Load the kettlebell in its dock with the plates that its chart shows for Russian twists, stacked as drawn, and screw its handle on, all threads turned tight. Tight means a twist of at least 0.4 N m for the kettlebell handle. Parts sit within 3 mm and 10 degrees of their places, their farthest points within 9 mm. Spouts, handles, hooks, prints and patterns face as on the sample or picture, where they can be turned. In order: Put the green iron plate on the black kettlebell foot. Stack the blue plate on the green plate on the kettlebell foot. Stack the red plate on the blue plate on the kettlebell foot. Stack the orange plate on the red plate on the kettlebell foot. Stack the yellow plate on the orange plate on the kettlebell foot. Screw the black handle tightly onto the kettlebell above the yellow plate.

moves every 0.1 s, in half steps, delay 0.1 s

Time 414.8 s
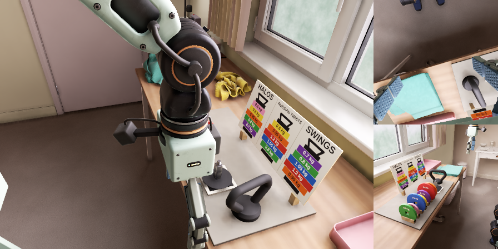C536 R500599321501600500473500596138e434472307

hold
B503502500
B511509500
B521517500
B530524500
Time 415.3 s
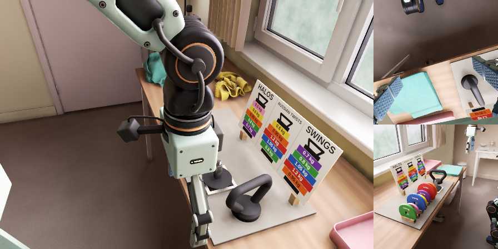C536 R503599325501600500473500596138e437472312

B536529500
B537530500
B534528500
B528523500
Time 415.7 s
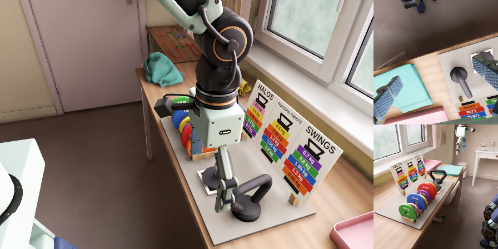C536 R515599342501600500473500596138e449472328

B520516500
B509507500
hold
hold
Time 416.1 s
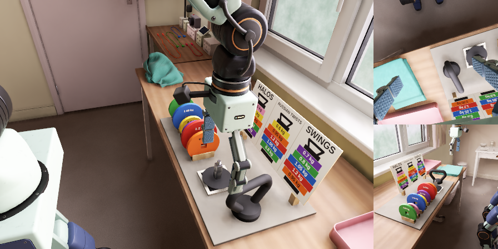C536 R519599347501600500473500596138e453472334

R496504518502494500485 B501500500
R494510545502484500500
R491518575502474498500
R485522594504468498500
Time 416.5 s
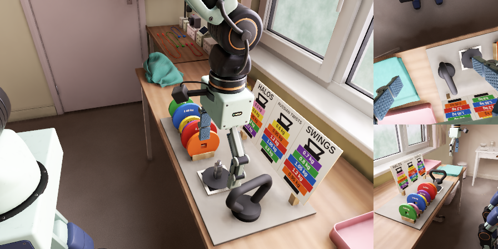C536 R518601356501600501463500593138e454473336

R484522604504464498500
R484524606506464497500
R484524606506464497500
R484522606506464497500
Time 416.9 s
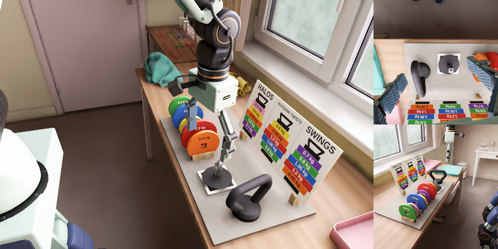C536 R514606379502600504439498579123e458476343

R484524608506462497500
R484524608506462497500
R484524606506464497500
R484522604506464497500
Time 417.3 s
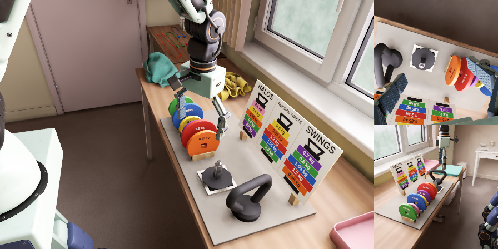C536 R511611400502600507421497561123e462480350

R486522604506464497500
R484524606508464499500
R484524608508462499500
R484524606506462497500
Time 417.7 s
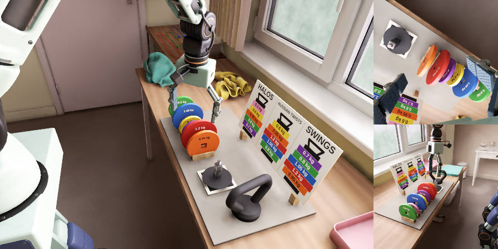C536 R507617426500599512406496534123e469490363

R484524606506464495500
R484524606506464497500
R486524606506464497500
R484524606508464497500
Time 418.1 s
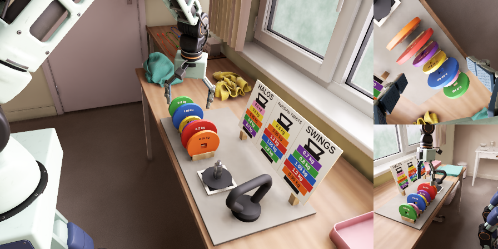C536 R504622449498599514400497507123e473502375

R484526606508464497500
R485528602506466497500
R485536600506466497500
R486540592506468497500
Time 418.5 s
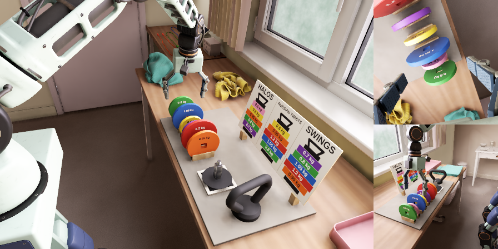C536 R500627469495599516401498483123e475514384

R492540563506478497500
R497534530504490498500
R499518512
hold
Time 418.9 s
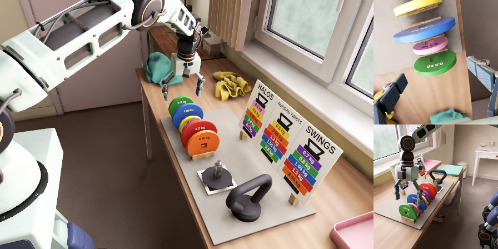C536 R499635480494598518405500469123e474530393

hold
R502500498
R502504500
R500520500
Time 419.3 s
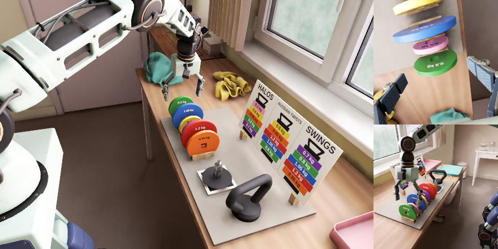C536 R499635480494598518405500469123e474530393

R498542502
R500564502
R500570502
R500554500
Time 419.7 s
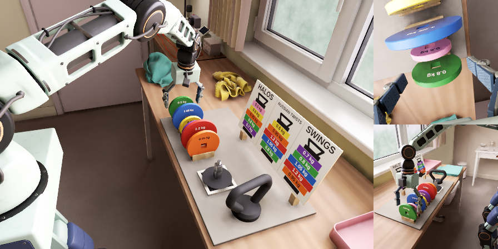C536 R499648481494598518405500469123e474539396

R500528500
R500510500
hold
hold
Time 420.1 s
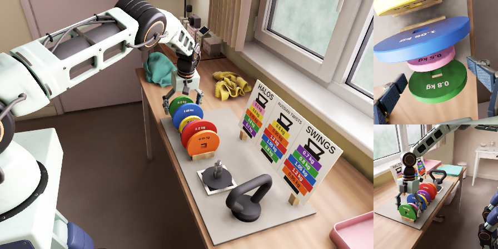C536 R499651481494598518405500469123e474541396

R500500500500500500474
hold
hold
hold
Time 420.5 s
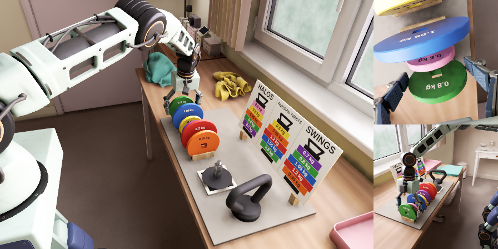C536 R499651481494598518405500469111e474541396

hold
hold
hold
hold
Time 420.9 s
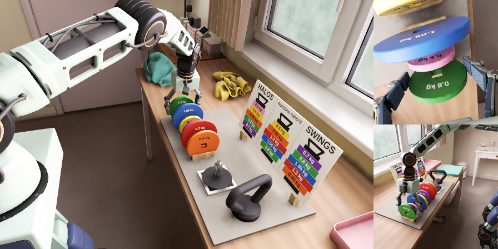C536 R499651481495598518405501469110e474541396

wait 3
R498500500
hold
hold
R498486500
R498468500
R500432502
R504402500
R504382498502498498500
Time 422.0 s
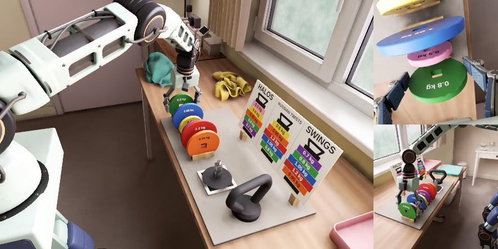C536 R498643481494598518405500469110e474533394

R503382492498496496500
R508390477495490488500
R512408461490484481500
R517434448488480475500
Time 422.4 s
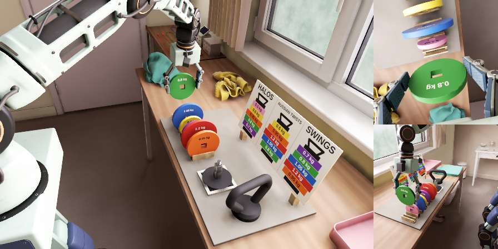C536 R499623479498599516406504466110e471521391

R519462444485478473500
R519484444485478473500
R519492444485478473500
R519496444485478473500
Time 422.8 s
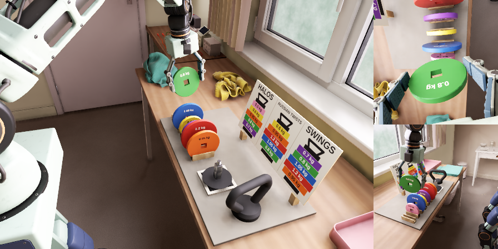C536 R503614467516598507415518450110e465507387

R519496444485478471500
R519496444485478471500
R519498444485478473500
R519498444485478473500
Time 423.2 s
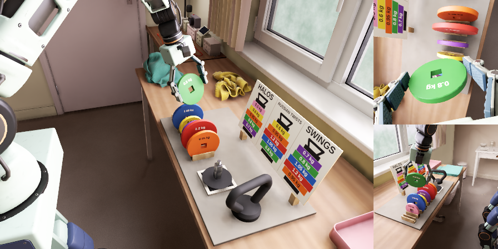C536 R508614453539592501432529432110e455498385

R519498444485478471500
R517496444485478471500
R517496444485480473500
R517498444485480473500
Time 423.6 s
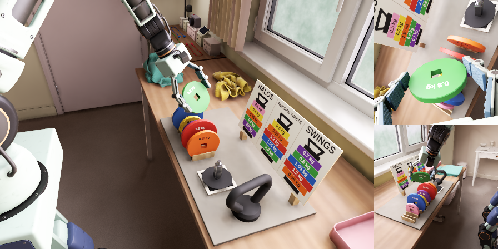C536 R512615441558582500452534419110e446494386

R519498444485478471500
R519496444485478471500
R519496444485480471500
R519498442485480471500
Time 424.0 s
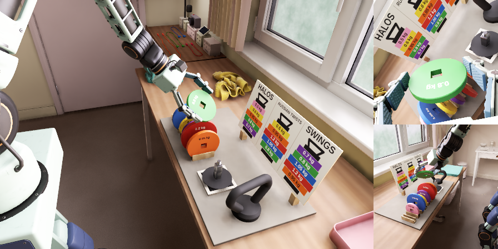C536 R517615429573568503473533409110e436494389

R517498444485478471500
R519498444483478471500
R519498444485478471500
R517498446485480471500
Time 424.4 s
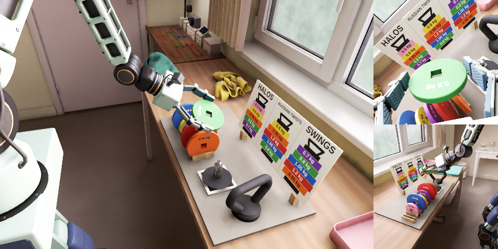C536 R520615418584553508493526404110e433497393

R517498446485480471500
R517504446483480473500
R517512444485480473500
R517530446485480471500
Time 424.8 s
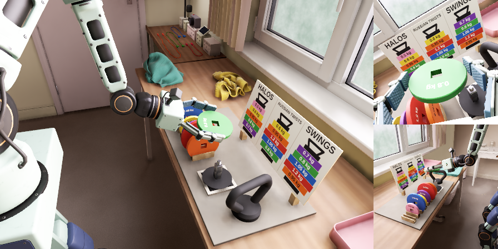C536 R525617405592534519516513402110e437511402

R515550448485480473500
R510566461490486479500
R506570477495492488500
R501554490
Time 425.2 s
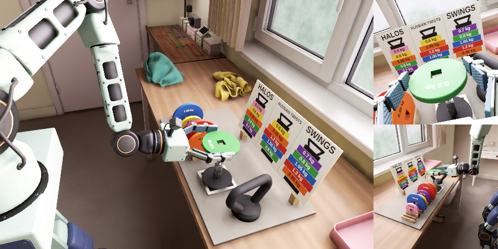C536 R528627396593521529530502404110e442534410

R500532496
R498512498
hold
R498496500500500498500
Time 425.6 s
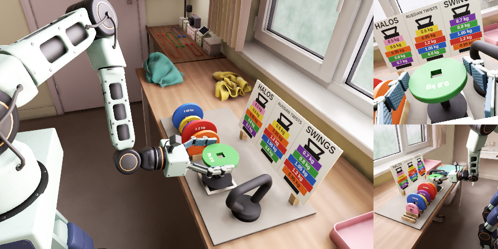C536 R528636395593520530530500405110e444545412

hold
hold
R498508500
R498522500
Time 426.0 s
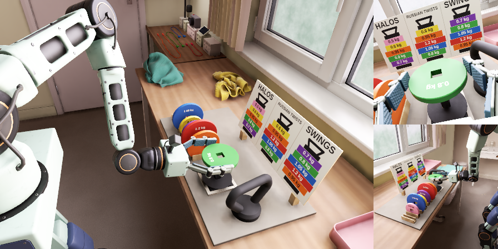C536 R528636395593519530530500405110e444546412

R498536500
R498542500
R498550498
R498556498
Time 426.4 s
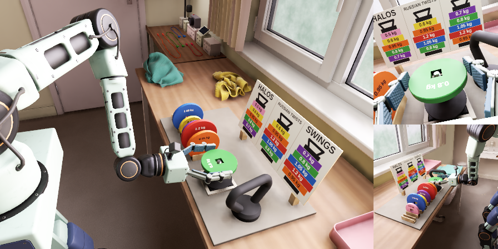C536 R528645395594519530530500405110e445556412

R498554500
R500544500
R498528498
R498514498500500502511
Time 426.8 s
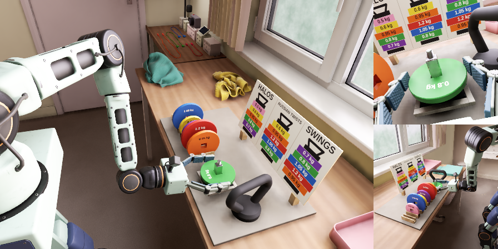C536 R528655396594519530531500405110e446564411

hold
hold
R500504500500500500500
R500502500
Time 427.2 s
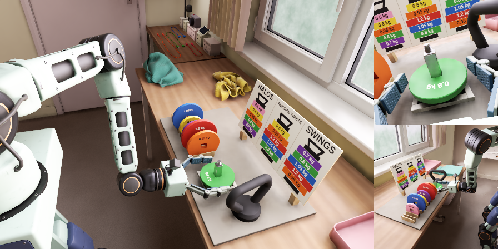C536 R528657395593519530531500405122e446565411

hold
hold
R500482500
R500460500
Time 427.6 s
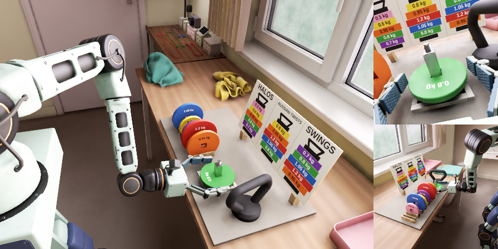C536 R528656395593519530531500405122e446564411

R500430500
R500408502500500502516
R497404512505504508500
R494410523507512513500
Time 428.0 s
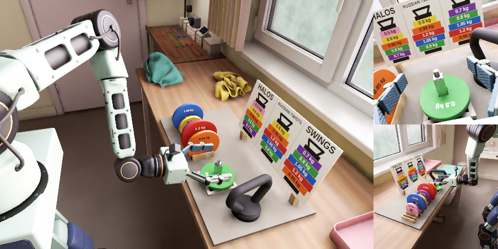C536 R527641396593521530530501405127e445552412

R491440531510518519500
R490470539512522525500
R488488541515522527500
R486492543515522529500
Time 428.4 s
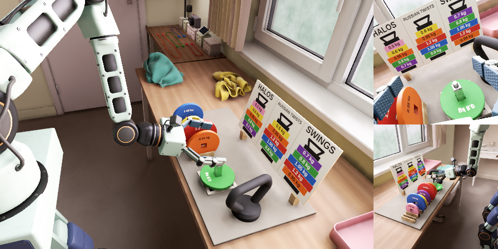C536 R525630403592534519516513402138e443524407

R488492541515522529500e491430467
R488492543515522529500
R486494542515522529500
R486494542515522529500
